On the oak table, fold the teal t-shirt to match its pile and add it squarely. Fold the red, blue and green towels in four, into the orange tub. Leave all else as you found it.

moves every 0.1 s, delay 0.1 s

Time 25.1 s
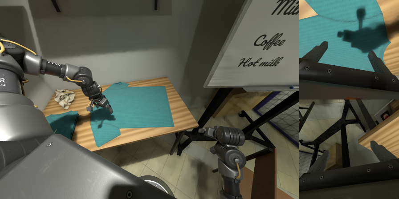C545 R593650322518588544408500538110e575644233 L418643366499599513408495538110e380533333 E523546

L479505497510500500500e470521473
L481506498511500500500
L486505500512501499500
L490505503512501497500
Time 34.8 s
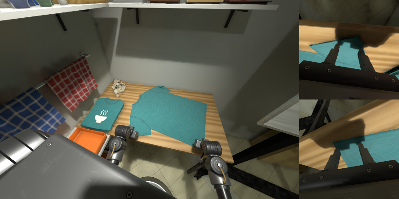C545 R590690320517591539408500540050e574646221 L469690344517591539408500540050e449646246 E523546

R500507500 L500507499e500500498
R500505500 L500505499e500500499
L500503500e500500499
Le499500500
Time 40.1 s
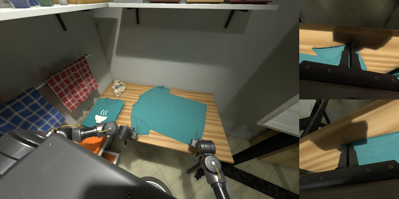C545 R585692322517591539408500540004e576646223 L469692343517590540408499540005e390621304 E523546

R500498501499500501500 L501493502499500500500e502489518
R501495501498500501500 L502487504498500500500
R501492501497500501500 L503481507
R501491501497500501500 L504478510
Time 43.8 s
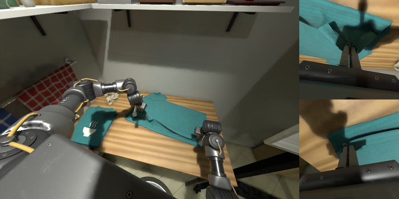C545 R588680329506599513408500540004e570641247 L483659377512595529408500540004e416583350 E523546

hold
hold
hold
hold
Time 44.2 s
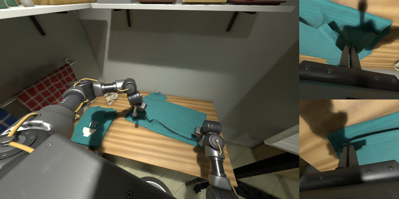C545 R588680328505599513408500540004e570640246 L483659377512595528408500539004e415583349 E523546

hold
hold
hold
hold
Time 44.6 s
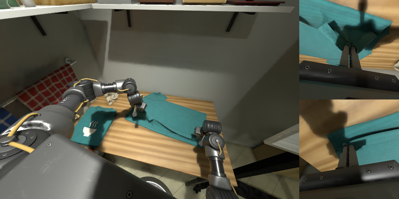C545 R588680328506599513408500540004e570641246 L483659377512595528408500540004e416583349 E523546

hold
hold
hold
hold
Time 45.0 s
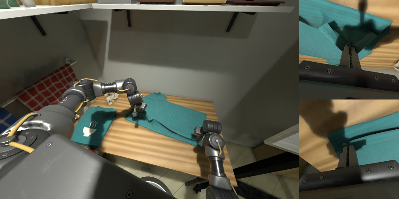C545 R588680328506599513408500540004e570641246 L483659377512595528408500540004e416583350 E523546

hold
hold
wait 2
Re496500502
hold
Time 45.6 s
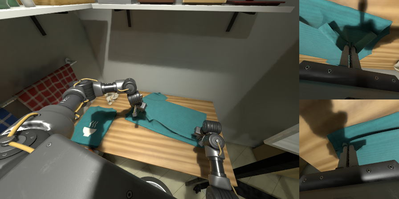C545 R588680328506599513408500540004e570641246 L483659377512595528408500540004e416583350 E523546

R499499497 L499497498
R497497493498500501500e493500500 L498492494e498489503
R495494488497500501500 L496487490e496481505
R493492484496500502500 L494482487e495477505
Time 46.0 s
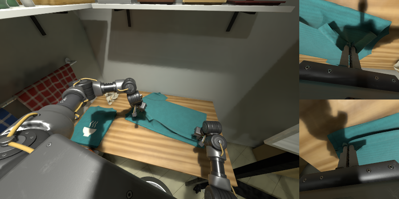C545 R587680327505599512408500540004e568641246 L483658376512595528408500540004e415581350 E523546

R492492481495499502500 L493481484e495478504
R492493479494499502500e486501497 L493481483e495476504
R493494482495500502500e487501499 L493484482e496476504
Re492500500 L492488482e496478503
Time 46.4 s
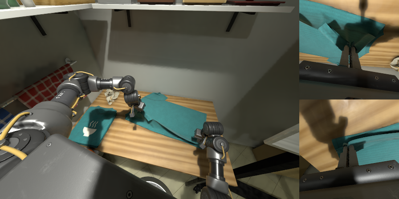C545 R585676320503600506408500540004e563642245 L480651370513595529408500540005e413572352 E523546

L494492486e498483502
L497496493e499491501
Le501498500
L500500500
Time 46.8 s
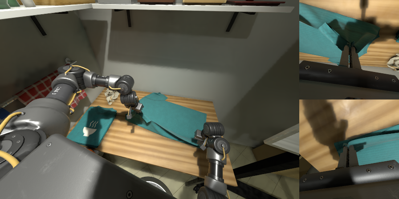C545 R583676318501600504408500540004e561642245 L478647365513595529408500540005e412565353 E523546

hold
R500500499
hold
hold
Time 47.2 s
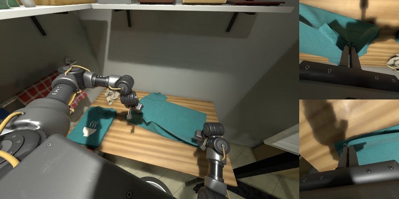C545 R583676318501600504408500540004e561642245 L478647365512595528408500540005e412566352 E523546

hold
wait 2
R499502498501500499500 L499501497
R498503495502500499500 L498503493e499496501
R497505492503499499500 L496505490e500497500
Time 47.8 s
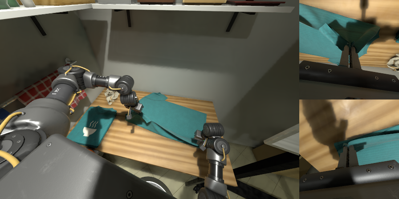C545 R583676317502600504408500540004e561642244 L478647364512595528408500540005e412566352 E523546

R496506491504499498500 L495506488e499497500
R496508489504500498500 L494507486
R496508489505500498500 L494507486499501500500
R496507490505500498500 L494507487
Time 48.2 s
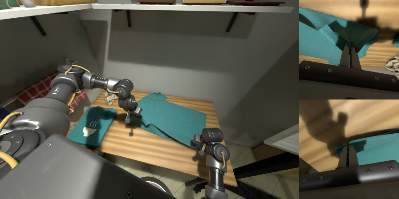C545 R582679313504599510408500540004e560644237 L476650359512595528408500540004e411565352 E523546

R496506490504500498500 L495507488
R497505492503500499500 L496506490
R498504494502500499500 L497504493
R498503497 L498502496
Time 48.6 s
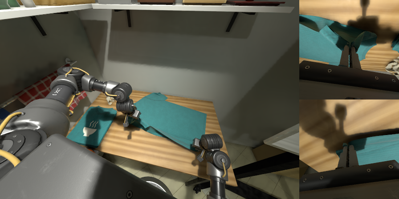C545 R580681310507599515408500540004e561646230 L474653355513595528409500540004e410567352 E523546

hold
hold
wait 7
R500499499501503501500
R499499499502507501500
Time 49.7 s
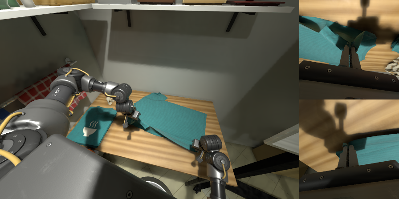C545 R580682309507599515408500540004e561646228 L473653354513595528408500540004e409568351 E523546

R499499498502510502500 L501500501
R499499498501511502500
R499499498502513502500 L501500501
R499498498502515502500
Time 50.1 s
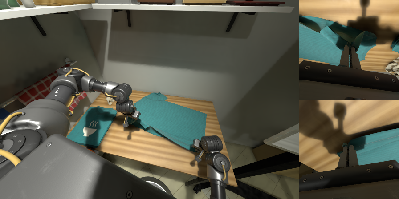C545 R580681309507598517414497551004e561646227 L474653354513595528409500540004e409568351 E523546

R499498498502516503500 L501499501
R498498499502517503500 L501499501
R498498499503518503500 L501500502
R499498498503519503500 L500500502
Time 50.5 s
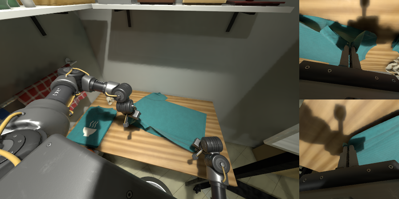C545 R579681308507598518427493568004e562647225 L474653355513595528409500540004e410568352 E523546

R499498498503519503500 L500500502
R499498499503519503500 L501499502
R499498499503519504500 L501500502
R499498499503519504500 L501500502
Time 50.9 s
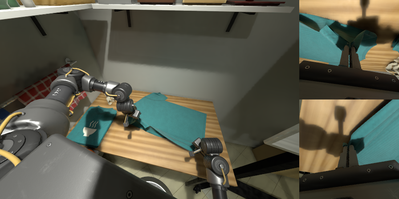C545 R579680308508598520448487584004e564647223 L474653356513595528408500540004e410568351 E523546

R499498499502519503500 L501500502
R499498499502518503500 L501500502
R500498500503518503500 L501500502
R500499500503517503500 L501500502
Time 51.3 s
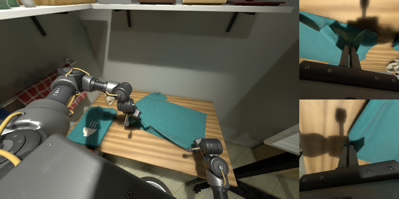C545 R578679307509597521472482594004e567647221 L474653356513595528409500540004e410568352 E523546

R500499500502517503500 L501499502
R499499501502516504500 L501499503
R500498502502517504500 L501500503
R501499502502517504500 L501501503
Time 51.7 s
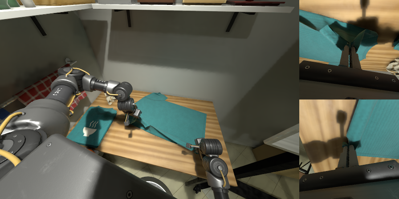C545 R578679308510597522496478597004e569647221 L475653357513595528409500540004e410568352 E523546

R501499502502518504500 L502501503
R501499503502518504500 L502500504
R501498504502518504500 L502500504
R501499504502518504500 L502500504
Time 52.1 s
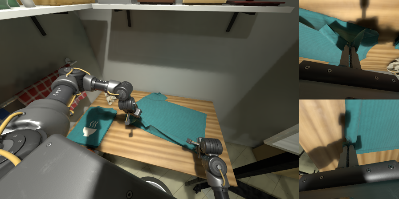C545 R578678309510597523521476595004e571647221 L476653359513595528409500540004e410568352 E523546

R501499504502518504500 L502501504
R502499504502518504500 L501501504
R502499504502517504500 L501501504
R502499504502517504500 L502500504
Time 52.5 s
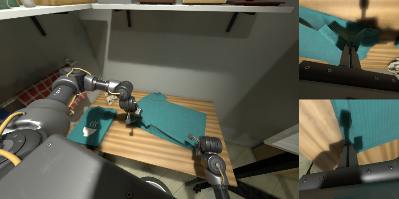C545 R579678310510597523545475586004e573646223 L476654361513595528409500540004e411568352 E523546

R501499504502516503500 L502500504
R501499504502515503500 L502501504
R502499504502514503500 L502501504
R502499504502513503500 L502501503
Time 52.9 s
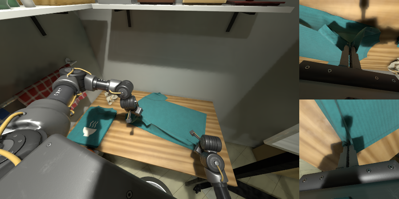C545 R579678312511597523564476573004e575646225 L477654362513595528408500540004e411568352 E523546

R501500503501511503500 L501500503
R501500502501509502500 L501500502
R500500502501507502500 L501500502
R501500502501505501500
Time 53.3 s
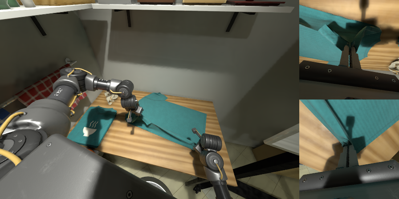C545 R580677313510597524576477561004e575645226 L477654363513595528408500540004e412568352 E523546

R500500501500503501500
L500500500
R500499500
hold
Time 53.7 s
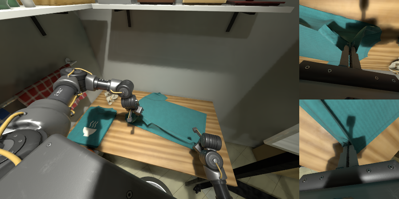C545 R580677314510597523579478557004e575645227 L478654364513595528408500540004e412568352 E523546

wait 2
R501501502501504501500 L502502505
R502502504501508501500 L504504510
R503503506501511502500 L507507514500500501500
R504503507501512503500 L508509517499500501500
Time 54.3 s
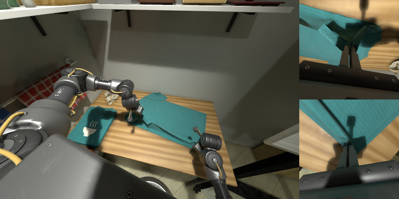C545 R580678315510597524582478553004e575645228 L478655366512595528408500540004e412569352 E523546

R504504508501514504500 L509510520e511502503
R504504508501516504500 L509511522499500500500e512502503
R505505509502518504500 L510511523
R505505510502518504500 L510512524499500500500
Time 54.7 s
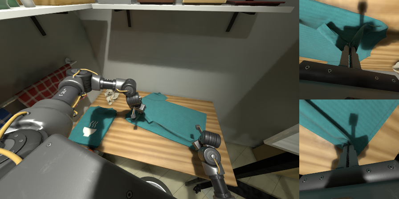C545 R582679318510597523591482536004e575644231 L482659373512596526409500540004e417570353 E523546

R505505510501518504500 L510512524
R505504509501518504500 L510512524499500501500
R505504509502518504500 L510511523
R504504508502516504500 L510510521
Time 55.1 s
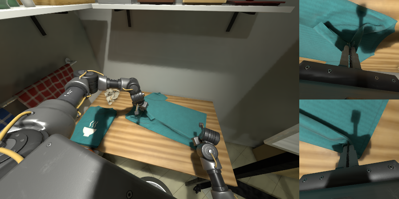C545 R584681322510597522598487512004e574644235 L486664383511596525409500540004e423573354 E523546

R503504507501514503500 L509509519500500500500
R503503507501513503500 L508508517499500500500
R503502505501510502500 L506506514
R502502504501507502500 L504505510
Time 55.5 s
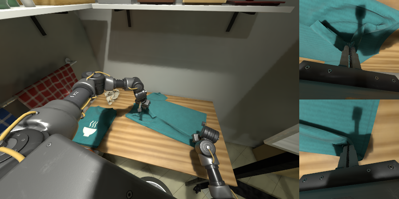C545 R585683325510597522599492492004e572643239 L490668391511597523409500540004e431575355 E523546

R501501502500504501500
R500500500500502500500
hold
hold
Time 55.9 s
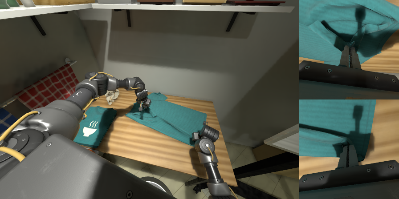C545 R586683326510597522599493485004e572642241 L491669393511597523409500540005e433576355 E523546

hold
hold
Le503494502
Le505490503
Le505489503
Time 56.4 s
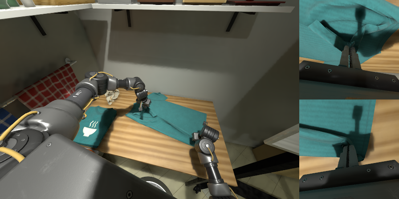C545 R586683326510597522599493485004e572642240 L491669394511597523409500540005e433575355 E523546

L500499499e505490503
R500499499500497500500 L499496497e500492502
R499497498500494499500 L497493494e492497500
R499496497499492498500 L496490491
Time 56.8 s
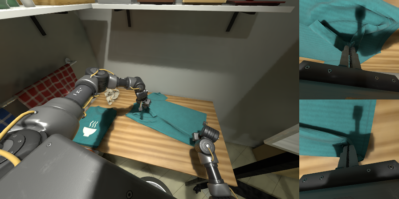C545 R586683326510597522599493488004e572642240 L490668393510597523409500540004e434571356 E523546

R498495495499490497500 L494489489
R498495495499488497500 L495488488501500500500
R498496494499487497500 L494488486
R498496494499487497500 L494487485
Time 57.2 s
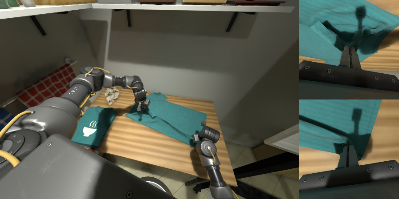C545 R585681324510597522599489502004e574643238 L488664388511596524408500540004e429569356 E523546

R498495494499485497500 L493487484
R497495494498484496500 L492487483
R497495493498483496500 L493487482501500500500
R497496492498483496500 L492488482
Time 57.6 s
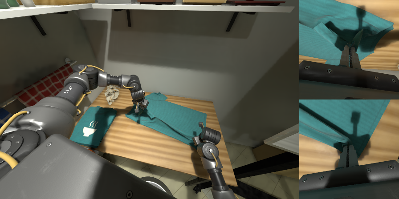C545 R584679322511597523596484523004e575643236 L485659382511596524408500540004e424567355 E523546

R497496492499483496500 L492489481
R497496493499482496500 L492489481500500499500e488492498
R497496493498482496500 L492490481e489492498
R497497492498482496500 L491492481
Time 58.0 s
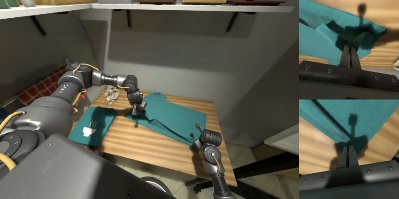C545 R583678319510597523586480546004e575644232 L482654374511596526409500540004e419564355 E523546

R497497492498482495500 L492494480500500500500
R497498493499483496500 L493495481501500500500
R497499493499484496500 L492497482
R497500492498484496500e494503491 L492499482
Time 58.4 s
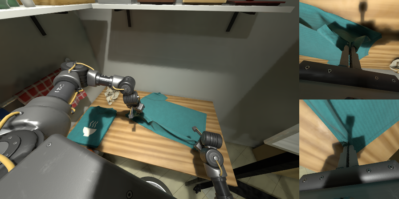C545 R581677316510597524571476566003e575645229 L479652367512596527408500540004e415563354 E523546

R497500492498484496500e495502492 L492501481
R497501492498484496500e495502492 L492502481e497496500
R497502492498484496500e497502491 L492503481e498496500
R497502492498483496500e497502491 L492503480
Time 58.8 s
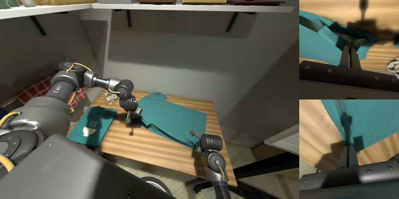C545 R580677312511597523554475581003e574646226 L476652359512596527408500540004e413562353 E523546

R497502491498483496500 L491504478
R496503491498483496500 L491505479
R497503491498483496500 L490507479
R497503491498483496500 L491507479
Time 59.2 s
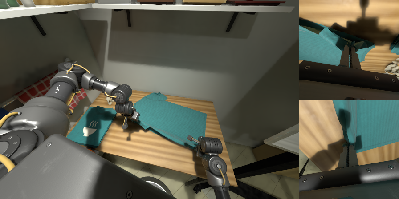C545 R579678309511597523531474592003e572646222 L472654351512596527408500540004e411563353 E523546

R497503491498483496500 L491507480
R497503491499483496500 L492507480
R497503491499484496500 L495509479499500500500e505503502
R497503493499488497500 L504510477498502499500e526481511
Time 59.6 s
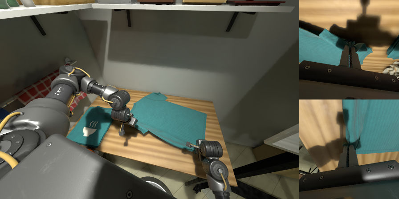C545 R577679305510597524507475597003e571647218 L469657343512596526408500540004e411567352 E523546

R499502496499492498500 L505507484e545455516
R500502497499495499500 L494501497500500501500e549439514
R501502497499495499500 L488498504501498501500e532454507
R499501497499494499500 L490499501e510482502
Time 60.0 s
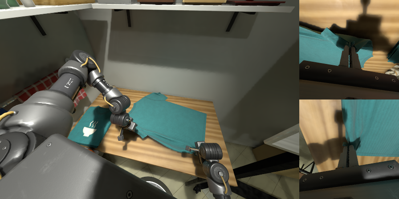C545 R577680304511597524496477597003e570647216 L468659338512596526409500541004e425553357 E523546

R497500497499494499500 L494502495
R496501496499491497500 L494505491
R498503494499487496500 L494508487
R499505492499484496500 L494510485
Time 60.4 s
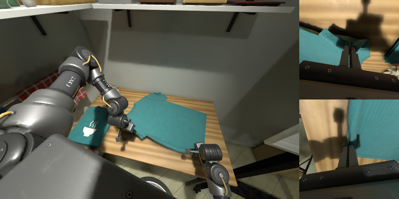C545 R576681302511597523485478596003e570647214 L466661336512596526409501540004e428550357 E523546

R499505492499484496500 L494511484
R497504492499483495500 L493512484
R496504492499482495500 L493514483
R496506492498482495500 L493517483499500501500e497526498
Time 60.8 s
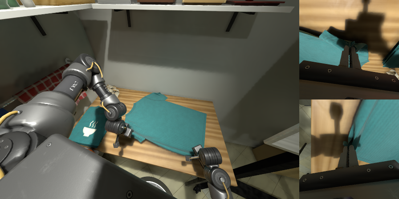C545 R575682299512596525462482591003e570647211 L462665330512596526408500540004e427557357 E523546

R497507492498482495500 L494518483e492530496
R498507492499482495500 L494519484e484533493
R497506492499481495500 L493520484e479535489
R497506492499482495500 L493520485500500500500e475535486
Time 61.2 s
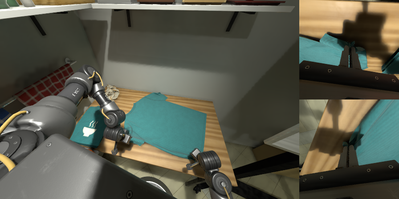C545 R574685296512596525439487578003e570647206 L460673323511596525408500540004e424568355 E523546

R496506493499483495500 L493520486499500500500e471532484
R497507493499483495500 L494520486e471531481
R498507493499484495500 L495519488e471529479
R498506493499485496500 L496518488e471528478
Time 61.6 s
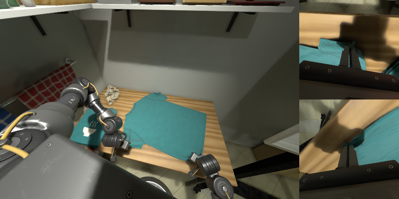C545 R573688293513595527421493562003e573646202 L457681318511596524408500540004e414581349 E523546

R498505494499486497500 L495517489500500500500e472525478
R497505495499488497500 L496515490e476520480
R498505496499490497500 L496513492499500500500e481516482
R500504497499492497500 L498511494e487511487
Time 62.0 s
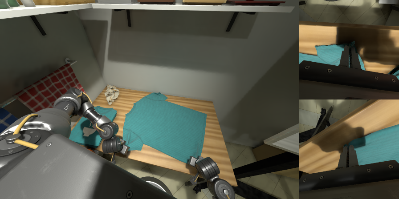C545 R572690291513595528411498546003e575646200 L456688314510597524408500540004e404591341 E523546

R499503497499494499500 L499508496
R500501498500496499500 L500504498
R499501499 L500501499
hold
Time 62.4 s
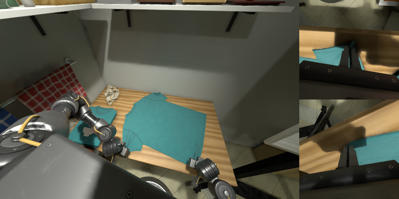C545 R572691290512595528408500540003e577645199 L455691312510597523408500540004e400595338 E523546

hold
hold
hold
R500503500 L500502499
R500505500 L500505500
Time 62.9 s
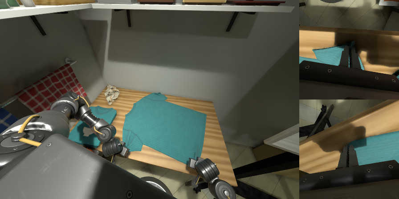C545 R572691290512595528408500539003e578645199 L455691312510597523408500540004e400595338 E523546

R501505500 L500505500
R501504499500500500511 L500503500500500500510
R502503499
R505503498499500500519 L500501500500500500522
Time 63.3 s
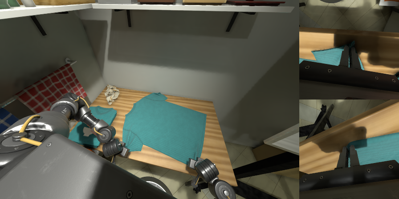C545 R572692290513595529408500539013e580645199 L455692312510597523408500540010e399596337 E523546

R506501498
R506501497500500500512 L500500500500500500512
R507501497
R508501497500500500513 L501500500500500500512
